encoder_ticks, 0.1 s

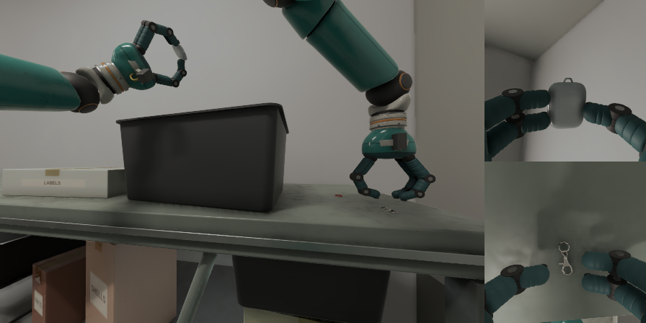R joints 148 35 113 126 63 57 -151, 233 -519 24, 0 0 -100, -81 -58 0, 28, tips 0 -23 129, 12 22 130, -12 22 130. L joints 105 9 -32 36 -8 62 48, 570 -203 373, -22 -78 59, 52 -60 -60, 29, tips 0 25 130, 12 -21 130, -12 -21 130. Torso joints 428. Camera 170 -59 100, 76 -65 1, -65 -76 0
3727,2442,3336,3480,2767,2700,328,28,0,-23,129,12,22,130,-12,22,130,3241,2149,1681,2456,1959,2752,2595,29,0,25,130,12,-21,130,-12,-21,130,428

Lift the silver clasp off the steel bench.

3727,2442,3336,3481,2769,2699,327,27,0,-23,129,12,21,130,-12,21,130,3241,2149,1681,2455,1959,2753,2595,14,0,13,123,12,-14,128,-12,-14,128,428
